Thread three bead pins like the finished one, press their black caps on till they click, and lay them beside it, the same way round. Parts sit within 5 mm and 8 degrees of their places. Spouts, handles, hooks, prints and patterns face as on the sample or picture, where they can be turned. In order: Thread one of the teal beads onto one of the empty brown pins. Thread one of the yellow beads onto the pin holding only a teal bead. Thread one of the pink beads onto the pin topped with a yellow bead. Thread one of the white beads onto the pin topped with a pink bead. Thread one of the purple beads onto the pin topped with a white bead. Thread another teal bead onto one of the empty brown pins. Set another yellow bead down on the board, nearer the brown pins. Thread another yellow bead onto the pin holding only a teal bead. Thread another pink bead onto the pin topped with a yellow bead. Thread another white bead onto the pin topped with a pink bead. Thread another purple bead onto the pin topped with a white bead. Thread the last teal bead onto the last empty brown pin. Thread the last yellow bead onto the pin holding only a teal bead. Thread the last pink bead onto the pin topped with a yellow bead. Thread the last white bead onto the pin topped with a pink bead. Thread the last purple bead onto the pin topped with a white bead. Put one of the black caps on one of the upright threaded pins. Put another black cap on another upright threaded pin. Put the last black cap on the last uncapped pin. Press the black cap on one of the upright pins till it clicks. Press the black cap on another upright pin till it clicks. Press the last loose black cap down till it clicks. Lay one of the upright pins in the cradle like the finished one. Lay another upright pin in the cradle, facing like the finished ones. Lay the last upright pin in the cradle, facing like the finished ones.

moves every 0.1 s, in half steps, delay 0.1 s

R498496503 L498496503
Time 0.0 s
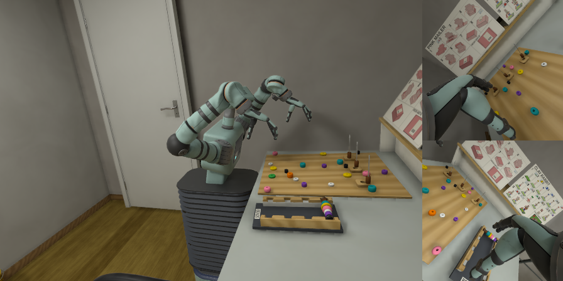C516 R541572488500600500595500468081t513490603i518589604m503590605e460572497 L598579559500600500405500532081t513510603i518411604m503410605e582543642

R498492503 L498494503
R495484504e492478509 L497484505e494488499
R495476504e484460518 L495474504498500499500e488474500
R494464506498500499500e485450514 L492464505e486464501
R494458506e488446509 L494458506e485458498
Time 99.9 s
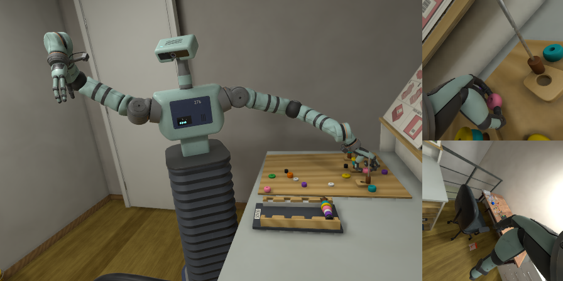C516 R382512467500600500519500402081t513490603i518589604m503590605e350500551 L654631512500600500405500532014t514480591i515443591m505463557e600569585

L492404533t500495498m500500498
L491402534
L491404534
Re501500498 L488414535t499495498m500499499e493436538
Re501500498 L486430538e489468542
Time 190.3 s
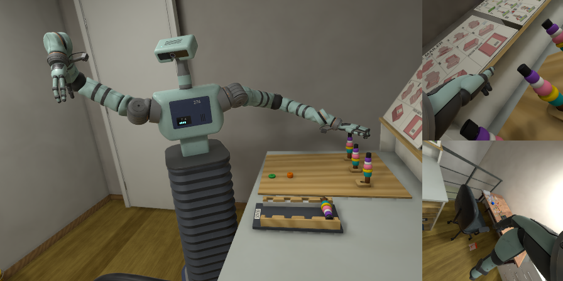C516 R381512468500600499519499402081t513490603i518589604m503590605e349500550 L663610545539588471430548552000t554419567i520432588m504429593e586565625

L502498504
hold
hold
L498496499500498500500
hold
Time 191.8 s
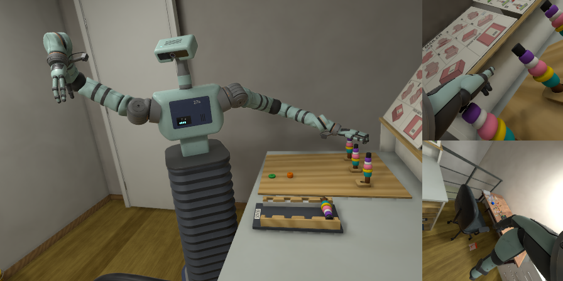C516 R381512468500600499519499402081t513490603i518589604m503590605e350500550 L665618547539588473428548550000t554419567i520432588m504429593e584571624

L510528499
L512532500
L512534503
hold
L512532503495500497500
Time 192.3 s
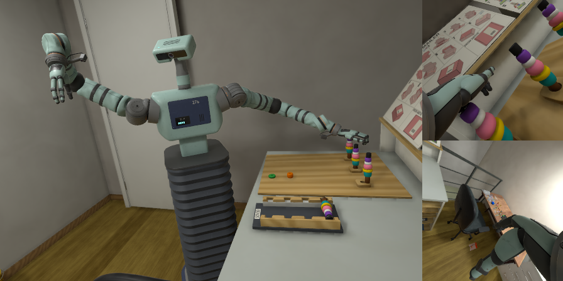C516 R380512468501600499519499402081t513490603i518589604m503590605e350500550 L664619547539589474427546551000t554419567i520432588m504429593e585571622

L513532501
hold
hold
L511522502
L508514502
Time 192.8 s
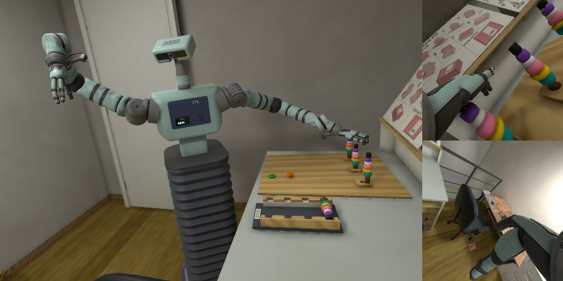C516 R380512468501600499519499402081t513490603i518589604m503590605e350500550 L664619547538589475427545551000t554419567i520432588m504429593e586570622

L509506501
L504498500
L500490500495500497500
L499480502497500501500
L495464509504500509500
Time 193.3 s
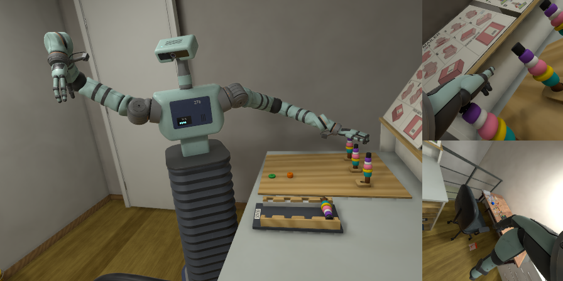C516 R382512468500600499519499402081t513490603i518589604m503590605e350500550 L665618548538588474427547551000t554419567i520432588m504429593e585570624

L493450512512500519500
L492450514518500525500
L493454515521498527500e531364468
L495456511523498528500e512424479
Re504496505 L494456510520500529500e503472490
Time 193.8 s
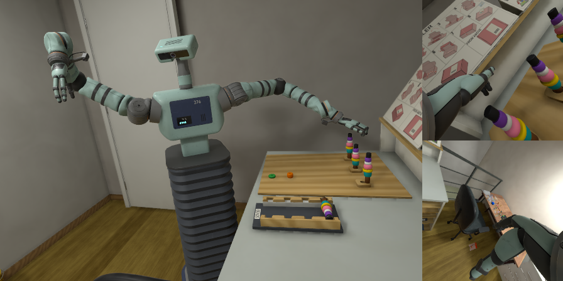C516 R382512468500600499519499402081t513490603i518589604m503590605e349500550 L663607552522596485420526554000t554419567i520432588m504429593e592540622

L492460509516502528500e500484496
L492464509514502523500e505494491
L494478506510500515500e504500493
hold
L498496499
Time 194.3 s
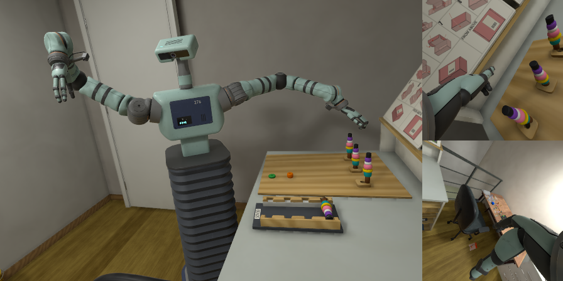C516 R382512468500600499519499402081t513490603i518589604m503590605e350500551 L661598555500600500418500557000t554419567i520432588m504429593e593536620

hold
hold
Lt506508505i499498505m500503499
Lt510530519i497491513m500516493
Lt497556533i495484515m500527484
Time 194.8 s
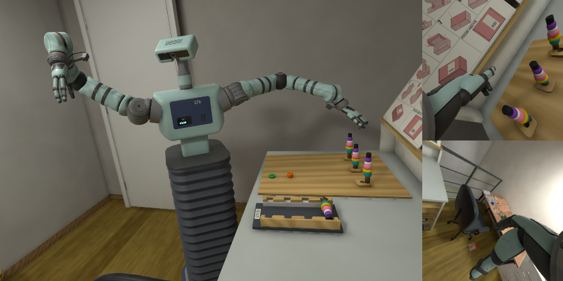C516 R382512468500600500519499402081t513490603i518589604m503590605e350500551 L661598555500600500418500557000t557423570i519431591m504431593e593536620

Lt467574532i495483509m501528475
Lt452564520i496490503m501518477
Lt463541505i498495500
Lt481520498i499499500
Lt490509497m500501497
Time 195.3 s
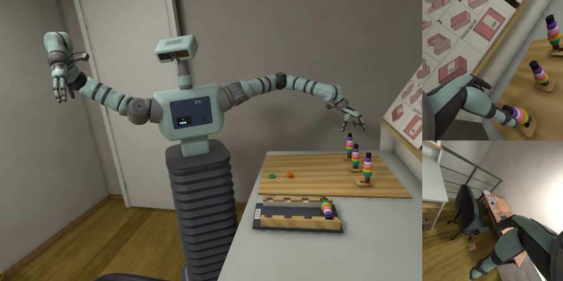C516 R382512468500600500519499402081t513490603i518589604m503590605e350500551 L661598555500600500418500557056t520505605i513411604m505462565e593536620

Lt494504499m500501498
hold
hold
L500486500492498502500t500495501i500509501e497518510
L499478502482494506500t500489501i500515501e489534522
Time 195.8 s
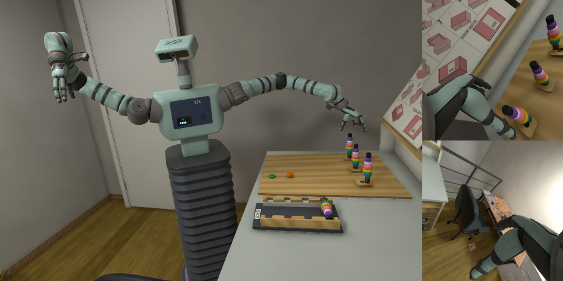C516 R382512468500600500519499402081t513490603i518589604m503590605e350500551 L661597555499600499418500557060t513510603i513412604m505463562e593536620

L499484506474490508500t500484501i500516501e487552525
L499492509470490510500t500487500i500514500e483562525
L500500512469490512500t500488500i500506500e480566521
L500506516469490512500t500494500i500505500e477568519
L498512520469490509500t500495500i500503500e475564518
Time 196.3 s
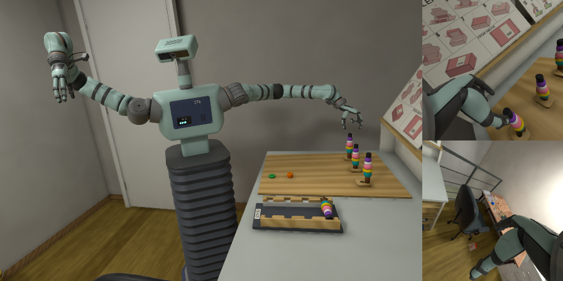C516 R382512468500600499519499402081t513490603i518589604m503590605e350500551 L661595557492596473413506548031t513492605i513432605m505463562e589551626

L496518521470488510500t500497500
L496520526470488510500t500497500i500504500
L495522527470490510500t500499500i500501500
L496524526469490512500t500498500i500503500
L496522521469490512500t500499500i500499500
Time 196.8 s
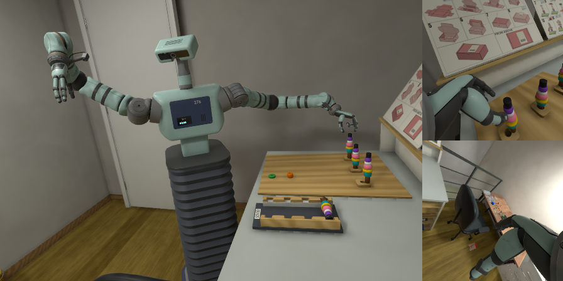C516 R382512468500600500519499402081t513490603i518589604m503590605e350500551 L660601563487583445407509536026t513488605i513436605m505463562e581566630

L497522517470490510500
L497522512470488510500
L497522510469488512500
L498522508469490512500
L498522503468490511500
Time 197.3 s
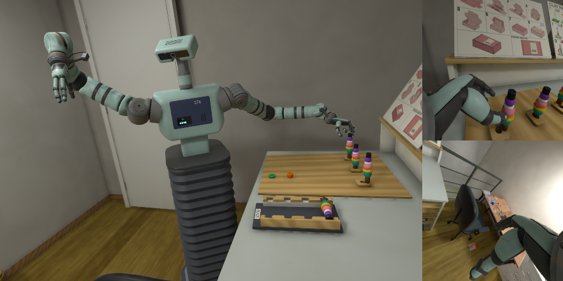C516 R382512468500600499519499402081t513490603i518589604m503590605e350500551 L659607566486561422403508524025t513487605i513435605m505463562e574580629

L497522501470488510500
L497522498470488510500
L497522493469490512500
L496522491470490510500
L497518489473490510500
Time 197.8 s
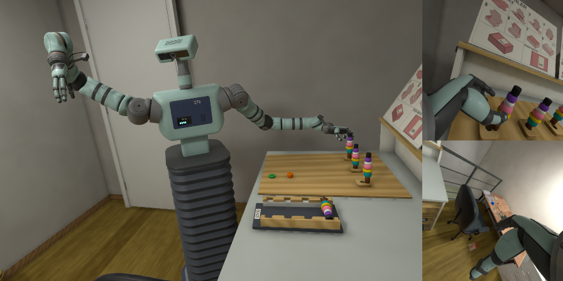C516 R382512468500600499519499402081t513490603i518589604m503590605e350500551 L659613566490534406401503512025t513487605i513435605m505463562e569593622

L500510493485494505500
hold
L498498499500500500500
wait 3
L501496498
hold
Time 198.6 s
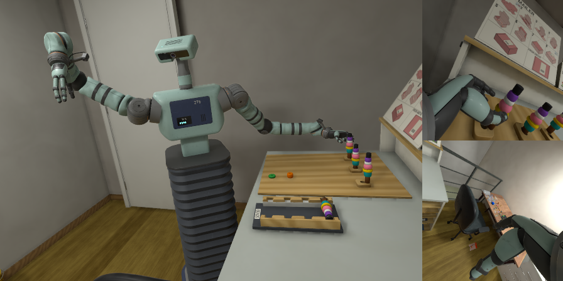C516 R382512468500600499519499402081t513490603i518589604m503590605e350500551 L659615565492524403400500508025t513487605i513435605m505463562e567597618

hold
hold
L499500486
L499504471
L496506467
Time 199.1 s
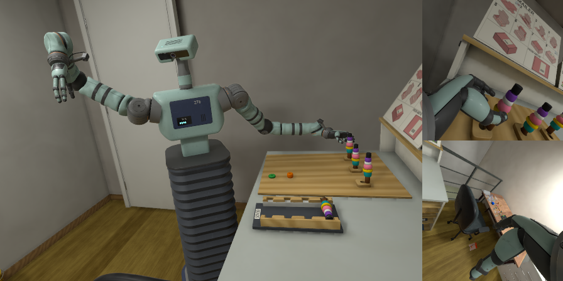C516 R382512468500600499519499402081t513490603i518589604m503590605e350500551 L659616562492524403400500508025t513487605i513435605m505463562e567597617

L497504470t500497500i500502500
L498502480t500492500i500508500
Lt500497500i500504500
L499496497t500491499i501508499m500500499
Lt500499500i500501500m500500501
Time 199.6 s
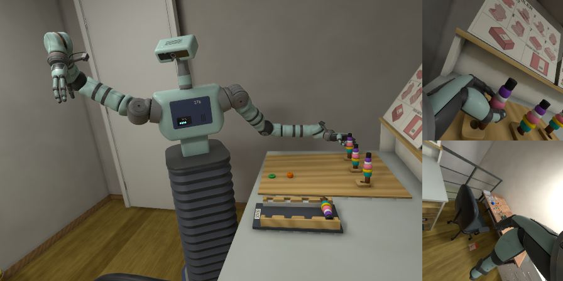C516 R382512468500600500519499402081t513490603i518589604m503590605e350500551 L658617557492524403400500508018t513482605i513440605m505463562e567599615

hold
L500498500t501489498i501511498m500500499
Lt502476492i503523492m500500497
Lt503468487i504530487
Lm500500497
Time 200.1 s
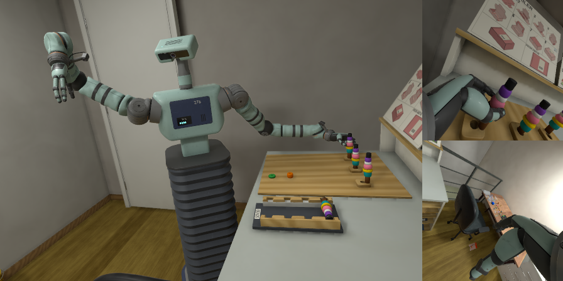C516 R382512468500600499519499402081t513490603i518589604m503590605e350500551 L658617557492524403400500508013t513479604i514443605m505463561e567599615

L500494500t503469487i504531486m500500497
L500492500
Lt504470487m500500497
L498494499
hold
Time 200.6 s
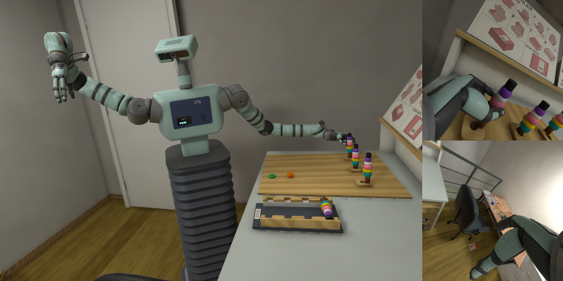C516 R382512468500600499519499402081t513490603i518589604m503590605e350500551 L658616557492524403400500508012t512478604i514443605m505463556e568599615

Lt505470487m500500498
L501494498
hold
L498494499m500499498
L498492499
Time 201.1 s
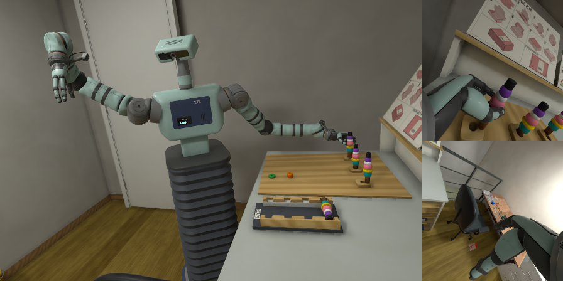C516 R382512468500600499519499402081t513490603i518589604m503590605e350500551 L658615557492524403400500508012t513478604i513443605m505463554e568599615

hold
hold
hold
L498478499
L498462499503500499500
L494464491513500498500
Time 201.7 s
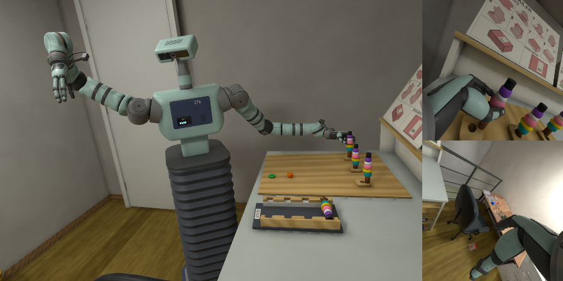C516 R382512468500600500519499402081t513490603i518589604m503590605e350500551 L658613557492524403400500508013t514478604i513443605m505462553e568598617

L483472478521502496500
L464482455524502496500
L448490436525502497500
L441496427525502497500
L436500424526504495500e525452517
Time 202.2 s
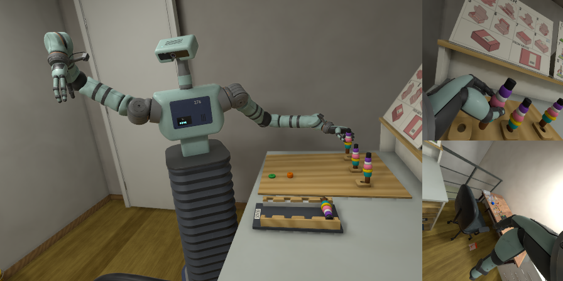C516 R382512468500600499519499402081t513490603i518589604m503590605e350500551 L651608548492542410400501509013t514478604i513443605m505462553e569587628

L434502420529506494500e501520482
L437500419531504495500
L438500418534502495500
L438500418534500495500
L438500418534502495500
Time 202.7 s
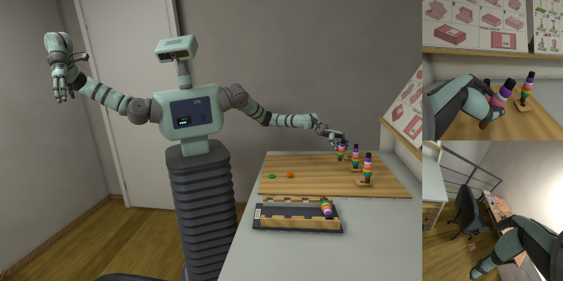C516 R382512468500600499519499402081t513490603i518589604m503590605e350500551 L633610527492567426401503513013t514478604i513443605m505462553e572589623

L437500419534502495500
L435502418534502495500
L435502418533504496500
L435502418533504496500
L435502418534502495500
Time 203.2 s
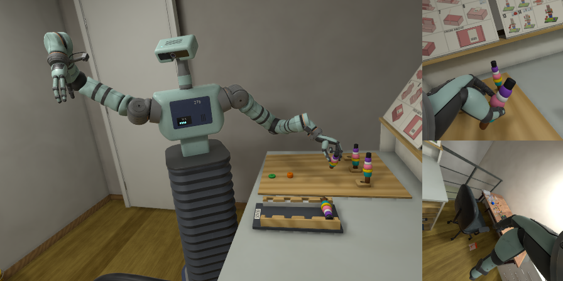C516 R382512468500600500519499402081t513490603i518589604m503590605e350500551 L615612504495587450401504516013t514478604i513443605m505462553e580595601

L435502418534502495500
L437502419534504495500
L435502418534504495500
L435502418534502495500
L435502418534504495500
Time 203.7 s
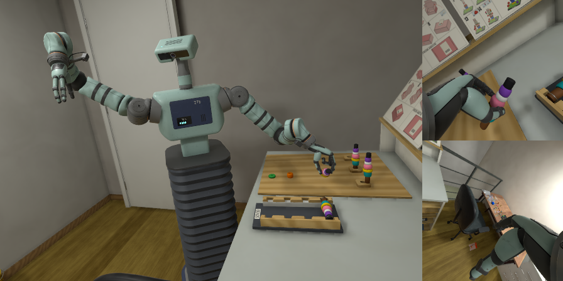C516 R382512467500600500519500402081t513490603i518589604m503590605e350500551 L597614482500598480402503519013t514478604i513443605m505462553e579600564

L434502420534504495500
L434502420531502495500
L434504420529502494500e439460393
L434508423529504494500e445446401
L440514426528504496500e445434406
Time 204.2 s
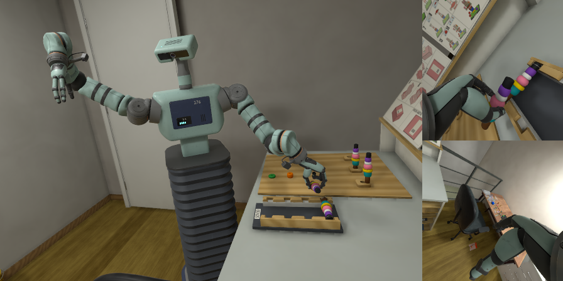C516 R382512467500600500519500402081t513490603i518589604m503590605e350500551 L579616459505599513403502522013t514478604i513443605m505462553e561595530

L456522445525502497500e452436424
L476528469524502496500
L491520488515502498500
hold
hold
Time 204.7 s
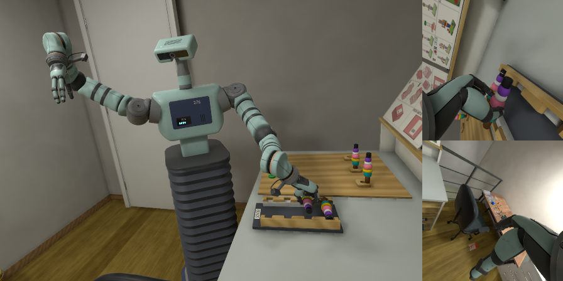C516 R381512467500600500519500402081t513490603i518589604m503590605e350500551 L568621447510593536403501525013t514478604i513443605m505462553e549580512

hold
hold
Lt502470487
L502498504
L501498505
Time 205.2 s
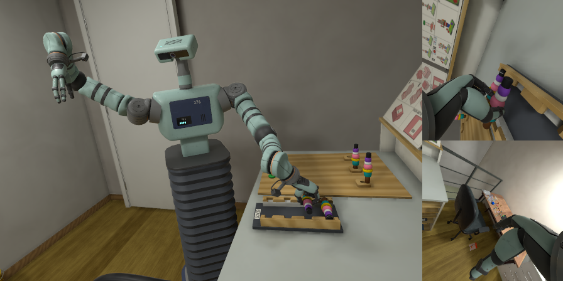C516 R382512467500600500519500402081t513490603i518589604m503590605e350500551 L568622447509593536403500525013t514478604i513443605m505462553e549580512

hold
hold
L503506507
L504516509503500499500
L502520508505500499500
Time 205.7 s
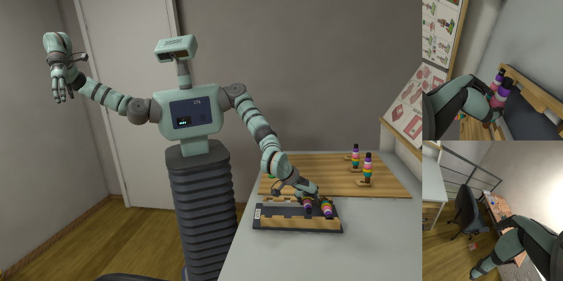C516 R381512467500600500519500402081t513490603i518589604m503590605e350500551 L568623447509593536403500525013t513478604i513443605m505462553e549581513

L501520505
L502516504
L502514504t502477492i504524491
L501506503t501492498i501509498
L501500503t500501500i497500500
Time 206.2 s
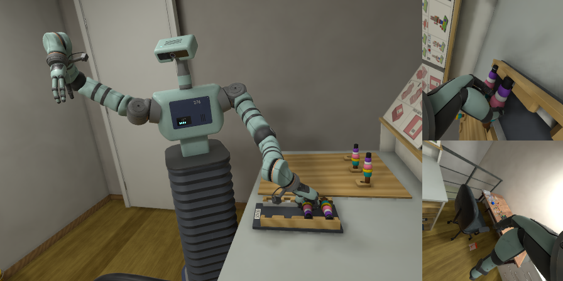C516 R381512467500600500519500402081t513490603i518589604m503590605e350500551 L569628448510592538403500525013t513478604i517442605m505462553e548581512

Lt500501500i493498500
Lt500501500i497498500
Lt501501500i499498500
Lt500505500i499496500m500500501
Lt500505500i499496500m500501505
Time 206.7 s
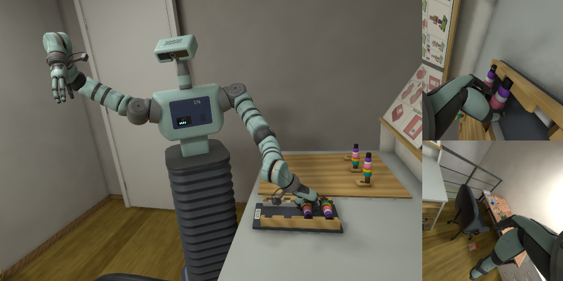C516 R381512467500600500519500402081t513490603i518589604m503590605e350500551 L569629448510592538403500525017t513481604i514439606m505462553e548581512

Lm500502506
Lt500501500i499500500m500501506
Lm500500505
Li500501500
hold
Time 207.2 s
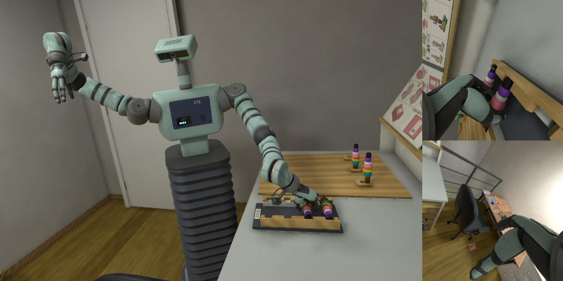C516 R381512467500600500519500402081t513490603i518589604m503590605e350500551 L569629448510592538403500525022t513485604i512436606m505464560e548581512

Lm500500501
hold
hold
hold
L500478500
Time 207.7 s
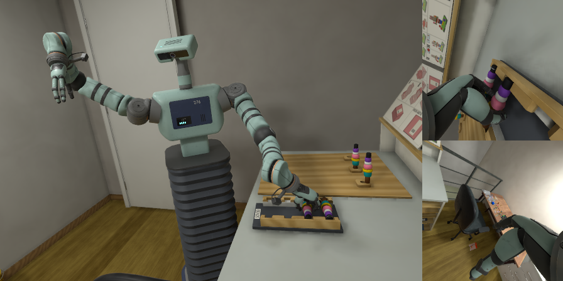C516 R381512467500600500519500402081t513490603i518589604m503590605e350500551 L569629448510592538403500525022t513485604i513437606m505464562e548581512

L499454497499500502500
L498428499491500504500
L500406504481502507500
L504400524475504511500e517536529
L508408545469504512500e501552538
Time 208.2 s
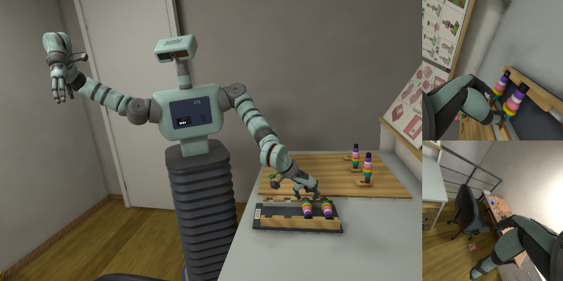C516 R381512467500600500519500402081t513490603i518589604m503590605e350500551 L568614447507595531403499526022t513485604i513437606m505464562e550583514

L514434574470504510500e478572552
L520462599475502511500t500501500i500499500e464578563
L522482611478502510500e463574569
L522492614479502508500e469566575
L526496612476502509500e477556577
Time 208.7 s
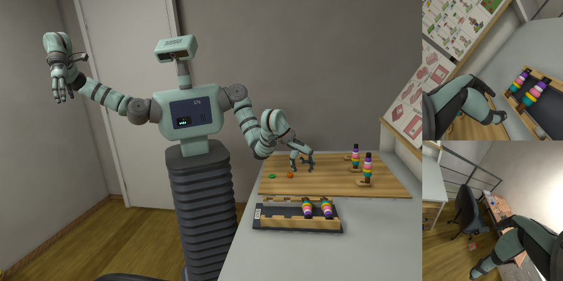C516 R381512467500600500519500402081t513490603i518589604m503590605e350500551 L571599467497600503405496530023t513485604i513436606m505464562e545602530

L531496610474502512500e490548578
L546498605474502512500e513538583
L557498600472504511500e539530594
L568496593472504511500e569518614
L576496583474504512500e568506619
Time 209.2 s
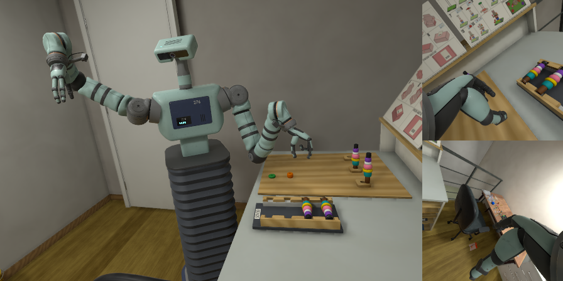C516 R381512467501600500519500402081t513490603i518589604m503590605e350500551 L581598495487596477406495535023t513486604i513436606m505464562e547614554

L581496575475504511500e545498600
L587496569475502511500t500501500i500499500e528498578
L591496562476502509500e521496555
L593496554477502507500e519492535
L598496547479502508500e524486519
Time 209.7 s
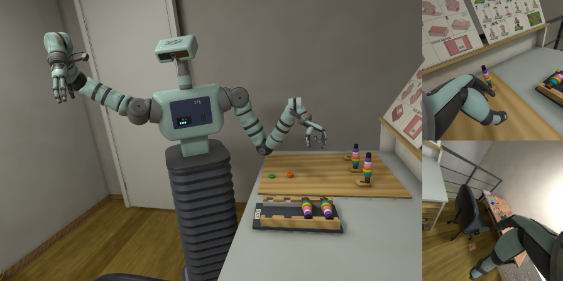C516 R382512468500600500519500402081t513490603i518589604m503590605e350500551 L604597515476586455408494539024t513486604i513435606m505464562e559614579

L599498546479502508500e530484509
L601500545477502507500e536482503
L601500542476502509500e542476497
L599498541478502510500e548470494
L597504540478502510500t500501500e549464492
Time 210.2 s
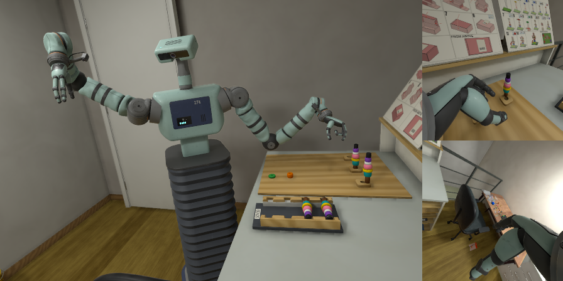C516 R382512468500600500519500402081t513490603i518589604m503590605e350500551 L631596528467571438410496543024t513486604i513435606m505464562e569609582

L591522534473502510500e545466487
L578542526470502510500e539468482
L552572510471502513500e525480478
L525592497474502512500e513488478
L506580490481502507500
